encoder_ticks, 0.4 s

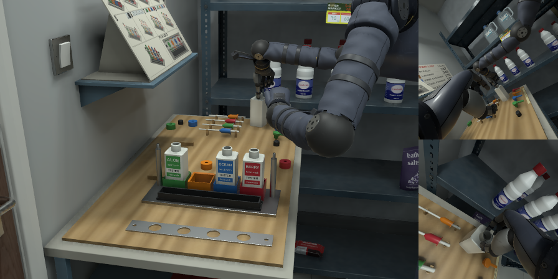R joints 50 0 -30 50 -15 -92 84, 683 -185 141, 0 0 -100, 45 -89 0, 15, tips 15 25 125, 16 66 126, 6 44 75, -10 40 66, -22 39 59. L joints -10 48 -29 119 141 -15 -107, 399 92 197, 44 -63 -64, -37 53 -77, 24, tips 15 -20 124, 15 -74 126, 7 -43 74, -10 -40 66, -22 -39 60. Torso joints 845. Base. Camera -342 1260 610, 63 -70 -35, -75 -67 -1
2612,2044,1708,2621,1879,1004,2999,15,15,25,125,16,66,126,6,44,75,-10,40,66,-22,39,59,1929,2598,1724,3401,3647,1872,825,24,15,-20,124,15,-74,126,7,-43,74,-10,-40,66,-22,-39,60,845,0,0,2048

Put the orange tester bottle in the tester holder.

2612,2043,1708,2619,1879,1005,2999,0,16,37,122,17,53,122,6,44,72,-10,40,63,-21,40,57,1929,2598,1724,3400,3647,1872,825,24,15,-20,124,15,-74,126,6,-43,74,-10,-40,66,-22,-39,59,845,0,0,2048
